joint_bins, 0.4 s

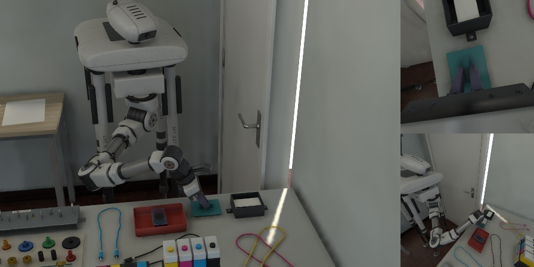R joints 47 75 -67 108 -86 89 -24, 731 124 28, 7 49 -87, 99 -13 0, 13. Torso joints 518. Camera 2091 -287 1059, -85 25 -47, 28 96 0

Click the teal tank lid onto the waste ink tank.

119 147 143 119 144 136 136 1 128
